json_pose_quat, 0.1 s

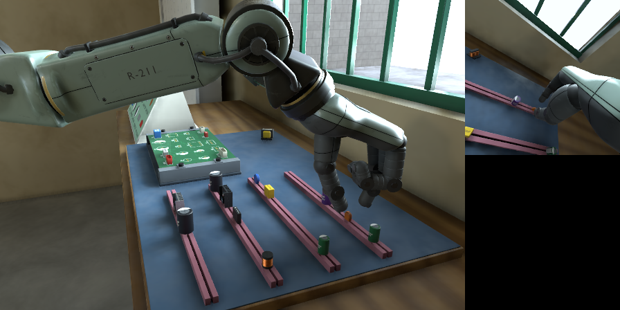R 797 -136 63, 10 1 -100, 99 -5 10, 7, tips 20 37 149, 21 74 151, 8 53 90, -13 48 79. Base. Camera 551 -527 291, 18 92 -35, 98 -19 -2
{"arm": {"position": [0.797, -0.136, 0.063], "rotation": [0.029, 0.724, 0.688, 0.040], "gripper": 0.007, "thumb": [0.020, 0.037, 0.149], "index": [0.021, 0.074, 0.151], "middle": [0.008, 0.053, 0.090], "ring": [-0.013, 0.048, 0.079]}, "base": [0.000, 0.000, 0.000]}

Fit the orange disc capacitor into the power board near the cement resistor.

{"arm": {"position": [0.797, -0.136, 0.060], "rotation": [0.030, 0.724, 0.688, 0.041], "gripper": 0.006, "thumb": [0.020, 0.038, 0.149], "index": [0.021, 0.074, 0.150], "middle": [0.008, 0.052, 0.089], "ring": [-0.013, 0.049, 0.079]}}
